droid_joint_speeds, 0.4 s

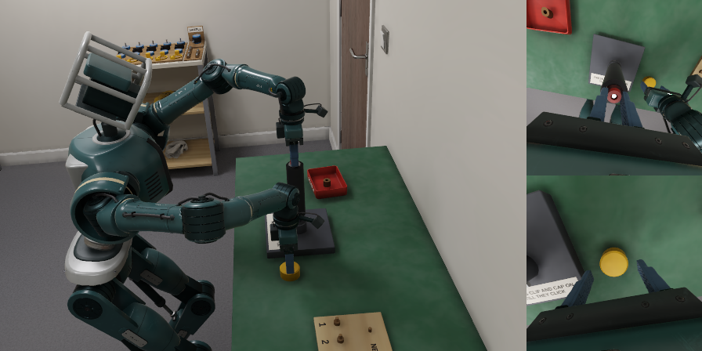R joints 108 34 -120 95 -76 69 -125, 485 -167 58, 0 0 -100, 1 -100 0, 78. L joints 121 3 -109 58 -55 93 -129, 521 7 272, 0 0 -100, 1 -100 0, 23. Torso joints 321. Base. Camera 463 -1280 1015, -2 85 -52, 100 -2 -8

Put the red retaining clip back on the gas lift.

[-0.18, -0.04, -0.05, -0.06, -0.12, -0.14, 0.02, 0.29, -0.03, 0.02, -0.01, 0.04, -0.02, -0.04, 0.01, 1.00, -0.001, 0.000, 0.000, 0.000]
